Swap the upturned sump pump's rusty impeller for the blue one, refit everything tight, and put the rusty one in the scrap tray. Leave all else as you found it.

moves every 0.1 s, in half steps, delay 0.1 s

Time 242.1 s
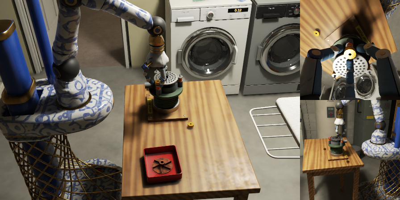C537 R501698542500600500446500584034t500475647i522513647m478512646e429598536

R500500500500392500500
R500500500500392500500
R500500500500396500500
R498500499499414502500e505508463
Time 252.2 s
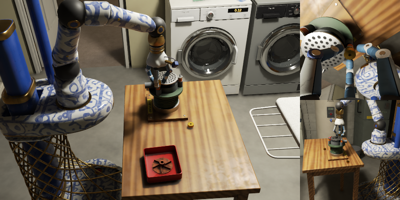C537 R501698542500600500408500461035t500475647i522512647m478512646e432607510

hold
Rt500501500i499500500
Rt500505500i495498500m504498500
hold
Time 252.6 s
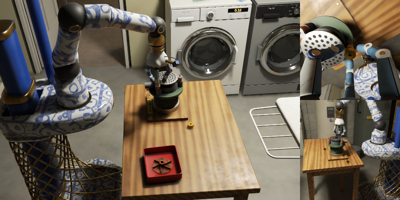C537 R501698542500600500409500460034t500475647i522512647m478512646e432608508

Rt500505500i495497500
Rt500505500i495497500m504498500
Rt500505500i495497500m504498500
Rt500500499i499499500
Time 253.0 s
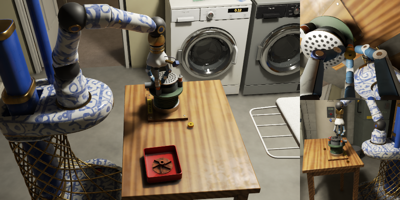C537 R501698542500600500408500460024t500481647i517510647m482510646e432608508

Rt500506497i492495496m506497497
Rt500515492i481489488m517490490
Rt500521489i474485482m524486484
Rt500517492i479488487m519489488
R500498500501528498500e500504493
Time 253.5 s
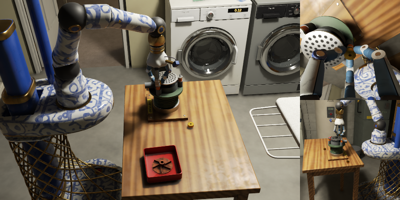C537 R501699542500600500408500460019t500483646i515508646m484509646e432608508

R499498502501574498500i480489488e496494507
R500500500500600500500i479490488m519488489
R499500502500608500500i477489487m520487488
R499500502500608500500t500519490i475488484m522485485e486470562
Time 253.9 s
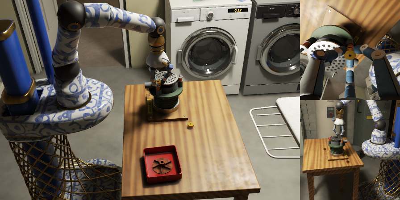C537 R501699542500600500400500505019t500483646i516508646m484510646e432606511

R499500502500608500500t500521488i472486481m524484483
R501500503500608500500t500522488i471486480m526483482
R501500503501608498500
R502500501501608498500
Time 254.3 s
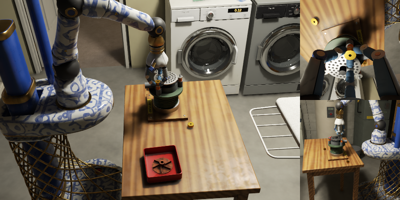C537 R501699542500600500436500577019t500483646i516508646m484510645e430601523

R502500501500608500500
R502500501500608500500
R502500501500608500500
R502500501500608500500
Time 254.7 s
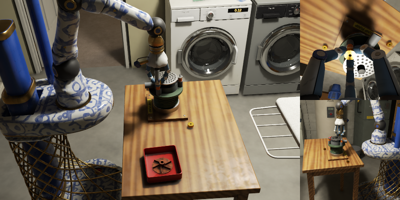C537 R500699542500600500514500599019t500483646i516507646m484510645e429599530

R502500501501608498500i470487480m525483482
R502500501501608498500
R503500499500608500500
R503500499500608500500
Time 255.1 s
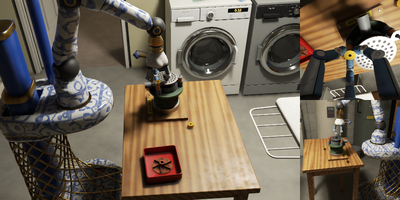C537 R500699542500600500582500557019t500483646i515508646m484509646e428598535

R503500499500608500500e500498504
R503500499500608500500i471488481
R501500498500606500500
R501500498499608497500
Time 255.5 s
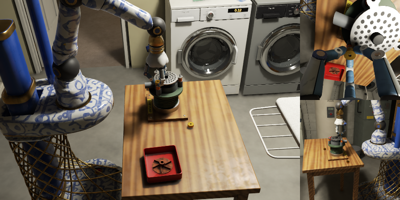C537 R501699543499600500597501478019t500483646i515508646m484509646e429598537

R501500498501610498500
R499500497500608500500
R499500497500606500500
R499500497500608500500
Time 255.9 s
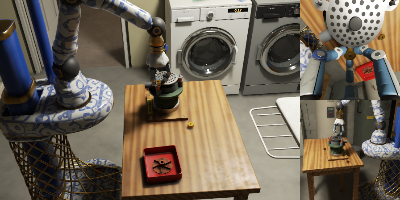C537 R501699543500600500550500413019t500483646i514508646m483509646e429597539

R498500499500608500500
R498500499500608500500
R498500499500608500500
R497500501500608500500
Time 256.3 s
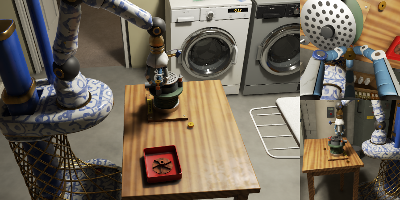C537 R501699542500600500470500405019t500483646i514509646m483509646e429597541

R497500501500608500500
R497500501500586500500
R499500502500552500500
R499500502500530500500
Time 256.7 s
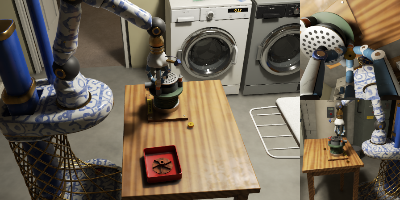C537 R501699542500600500412500452019t500483646i515508646m484509646e429597542

R499500502500526500500
R499500502500524500500
R499500502500524500500
R499500502500524500500
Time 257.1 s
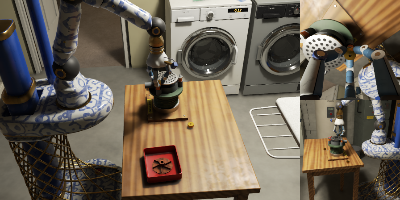C537 R501699542501600500404500472019t500484646i515508646m484509646e429597543

R498502503501524503500m526482481
R498502503501522503500
R498502503500518500500
R498502503500512500500
